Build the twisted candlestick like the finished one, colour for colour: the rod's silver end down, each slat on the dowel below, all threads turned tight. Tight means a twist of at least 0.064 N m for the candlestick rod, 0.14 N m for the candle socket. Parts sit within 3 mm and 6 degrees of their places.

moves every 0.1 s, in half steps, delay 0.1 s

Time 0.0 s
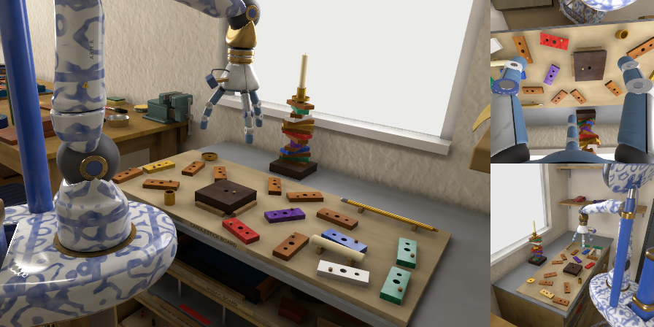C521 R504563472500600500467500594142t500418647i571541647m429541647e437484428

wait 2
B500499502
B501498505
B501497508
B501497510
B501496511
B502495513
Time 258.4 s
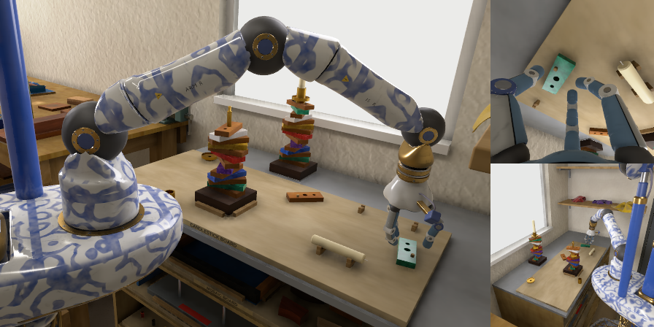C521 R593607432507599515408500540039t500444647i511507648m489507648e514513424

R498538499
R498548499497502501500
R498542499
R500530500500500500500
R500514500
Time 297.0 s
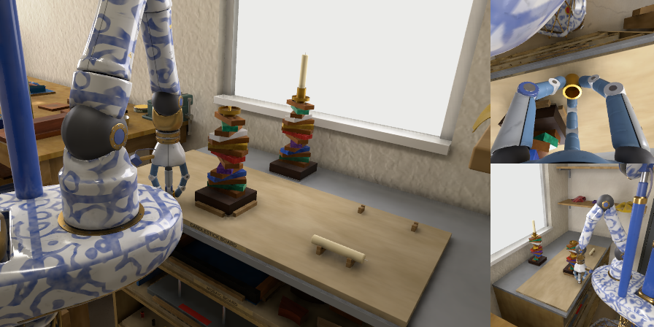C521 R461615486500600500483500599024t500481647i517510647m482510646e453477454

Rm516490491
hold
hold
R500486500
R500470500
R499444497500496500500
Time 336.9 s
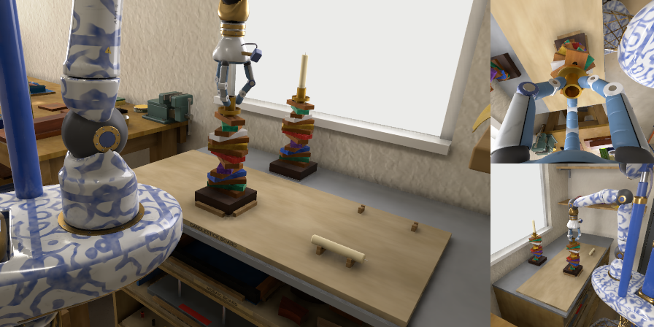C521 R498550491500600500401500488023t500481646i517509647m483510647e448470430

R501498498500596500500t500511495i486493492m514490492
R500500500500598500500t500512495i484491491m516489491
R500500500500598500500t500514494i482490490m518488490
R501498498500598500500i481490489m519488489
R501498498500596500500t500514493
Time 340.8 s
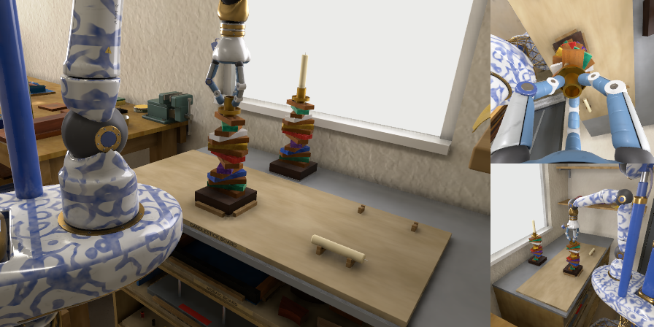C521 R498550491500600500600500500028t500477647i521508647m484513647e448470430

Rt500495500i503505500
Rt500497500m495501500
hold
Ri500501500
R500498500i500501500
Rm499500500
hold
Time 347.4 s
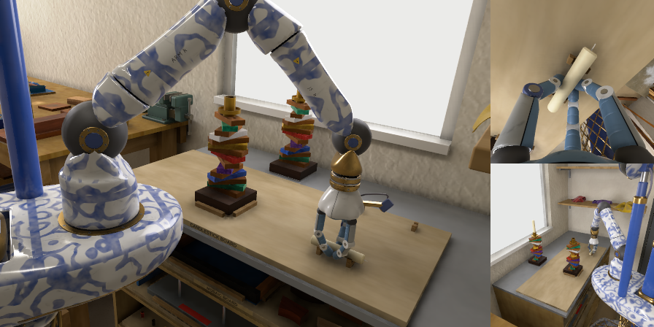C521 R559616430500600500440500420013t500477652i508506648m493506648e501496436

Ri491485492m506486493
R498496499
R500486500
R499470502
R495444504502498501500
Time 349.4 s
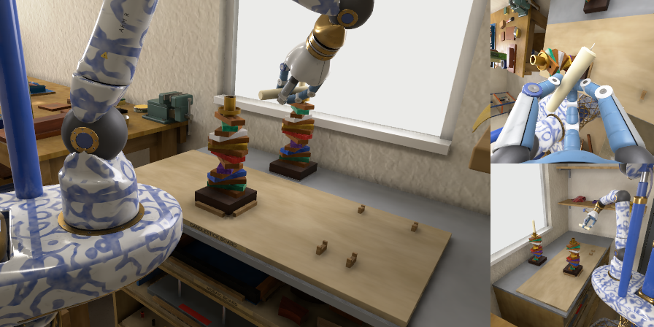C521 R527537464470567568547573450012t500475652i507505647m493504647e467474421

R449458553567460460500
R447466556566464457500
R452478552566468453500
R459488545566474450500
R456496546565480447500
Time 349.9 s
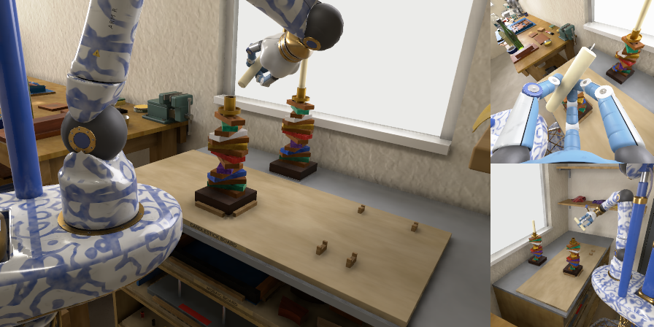C521 R514529476465536587580560507012t500475652i507505647m493504647e462472420

R450500551562486445500
R453502551558490447500
R460504543549494453500
R469504533535496468500
R478502524520498480500
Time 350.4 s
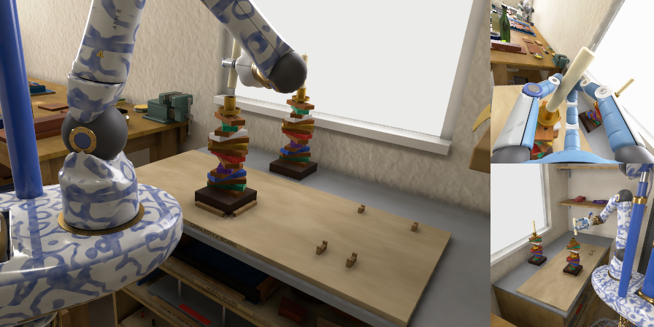C521 R502528490465503594594505535012t500475652i507504647m493504647e463472422

R489500514509498489500
hold
hold
hold
R501510498504500500500
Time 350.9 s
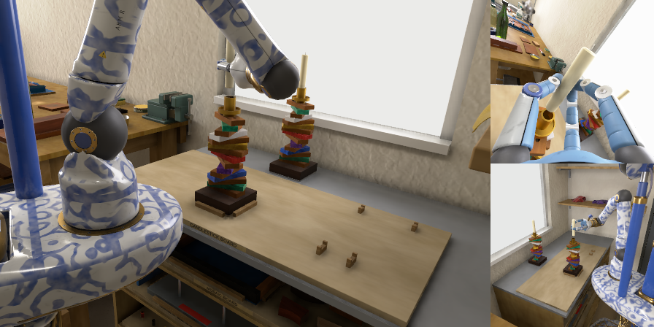C521 R500528491465500593593499535012t500475652i507504647m493504647e464472422

R503518499508500498500
R504522500
R503520499503500499500
R500512500
hold
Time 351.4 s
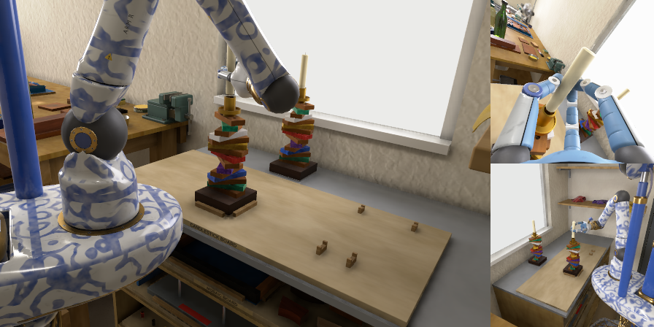C521 R501533491465496593594497535012t500475652i507504647m493504647e470474422

hold
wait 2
R501500498
R501502498
R500504500
R500506500
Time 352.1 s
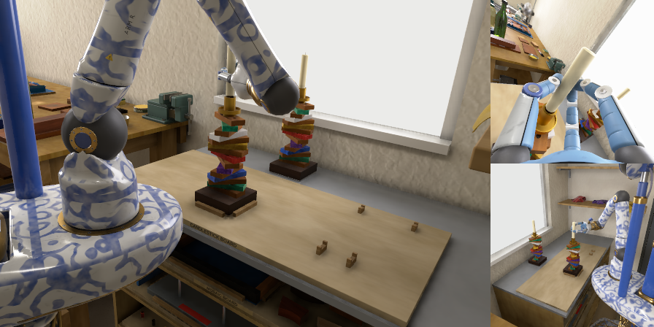C521 R501533491465496593594497535012t500475652i507504647m493504647e470474422

R500504500
R500504500
R500508500
R500510500
R502510501
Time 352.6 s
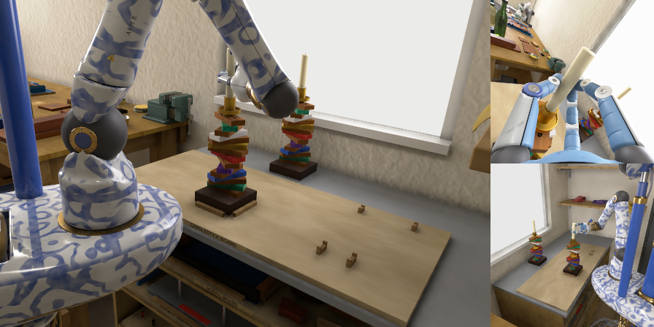C521 R501535491465496593594497535012t500475652i507504647m493504647e471475422

R500510500
R500510500
R500510500
R500508500
R500506500
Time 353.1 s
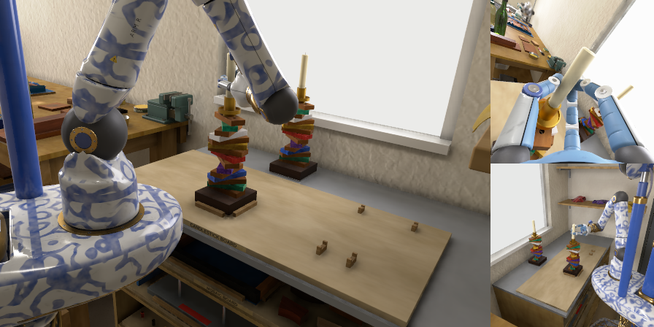C521 R501538491465496593594497535012t500475652i507504647m493504647e474476422

R500506500
R500506500
R500498500
hold
hold
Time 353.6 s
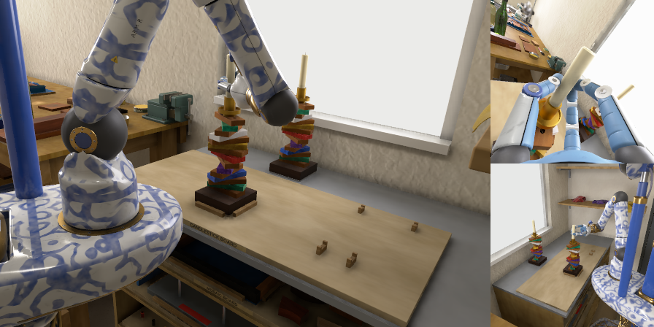C521 R501538491465496593594497535012t500475652i507504647m493504647e474476422

R501500498
hold
hold
Rt500512497i500500499m500500499
Rt500504499i499500500m501500500
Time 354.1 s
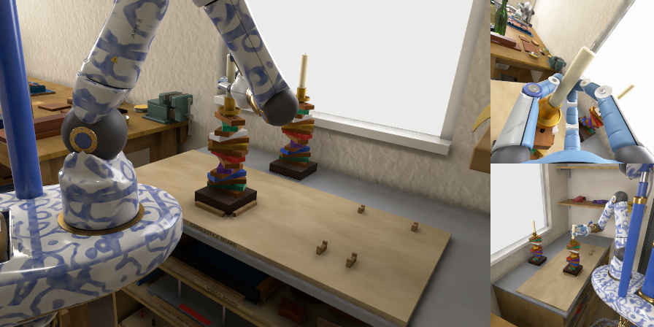C521 R501538491465496593594497535012t500475652i507505647m492505647e474476422

Rt500499500i501500500m500499500
Rt500497500m499498500
Rt500497499i502499499m498499499
Rt500498499i503500499m497500499
Rt500498498i507503499m493503499
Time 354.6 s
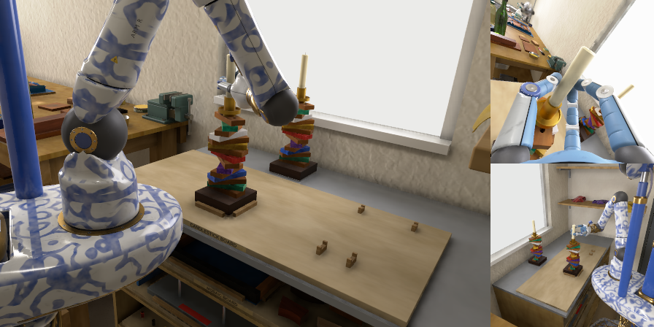C521 R501538491465496593594497535017t500472652i508506647m491506647e474476422

Rt500499496i510505500m489506499
Rt500497496i513507500m487508500
Rt500493497i515508500m485509500
Rt500489498i516509500m484509500
Rt500492499i512507500m488507500
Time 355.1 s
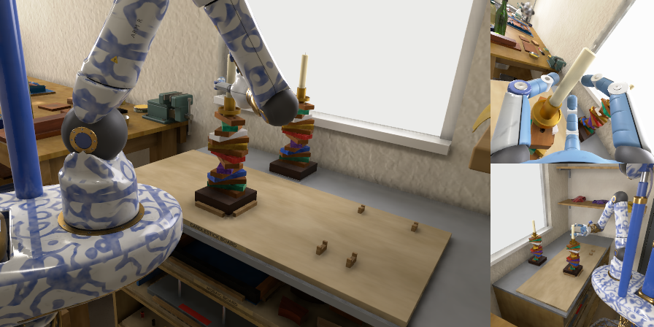C521 R501538491465496593594497535049t500465647i526515646m473515646e474476422

hold
hold
hold
hold
hold
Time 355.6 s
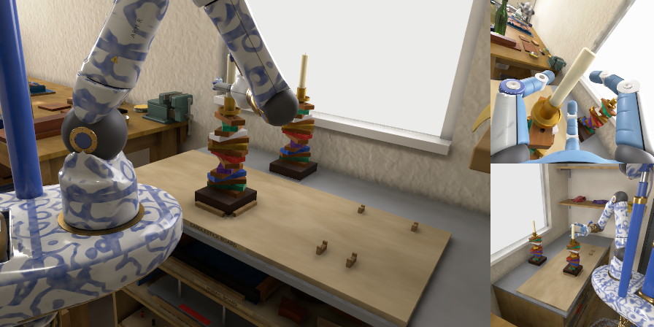C521 R501538491465496593594497535062t500460646i533519646m466520646e474476422

hold
R499498497
R503500488
R508502477
R513502465
R516498458
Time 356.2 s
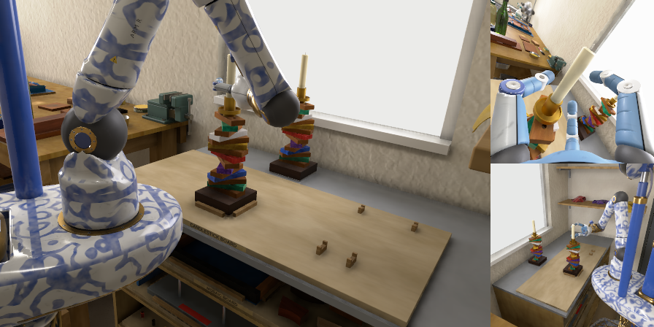C521 R502538489465497594594497535062t500460646i533519646m466520646e475476421

R519496448
R522492440
R524488434
R524488434
R518490450
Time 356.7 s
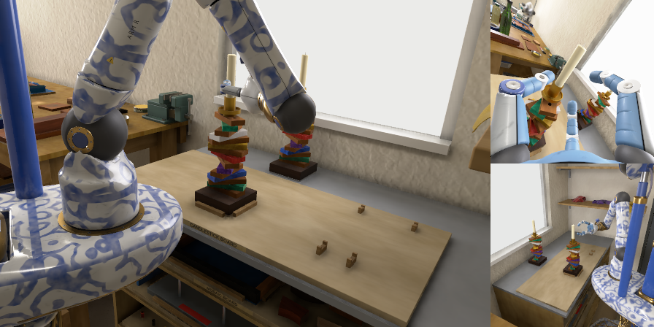C521 R507537474465497594594497535063t500460646i533519646m466520646e476477417

R512494470
R504496486
hold
R500500500
hold
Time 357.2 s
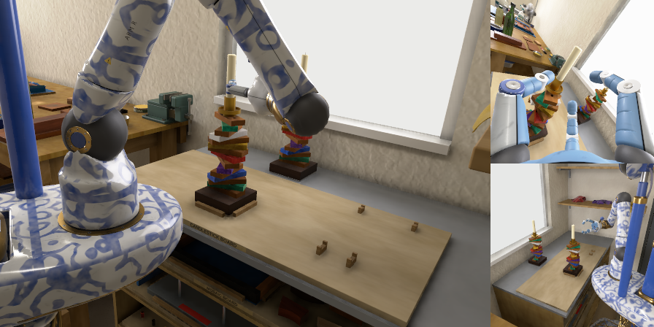C521 R510535466465496593594497535063t500460646i533519646m466520646e477478414

hold
hold
hold
hold
hold
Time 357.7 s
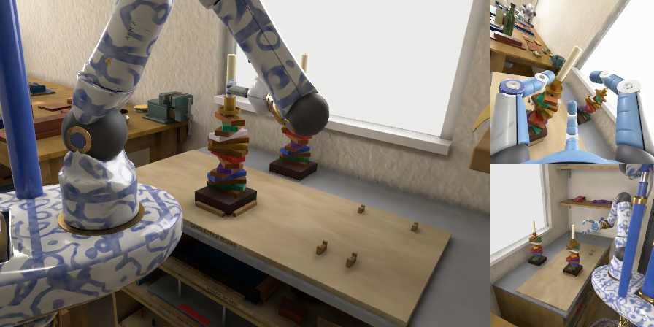C521 R510535467465496593594497535063t500460646i533519646m466520646e477478414

hold
hold
hold
hold
hold
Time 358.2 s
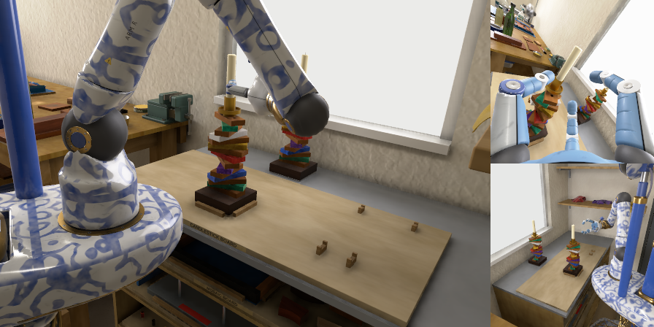C521 R510535467465496593594497535063t500460646i533519646m466520646e477478414

done
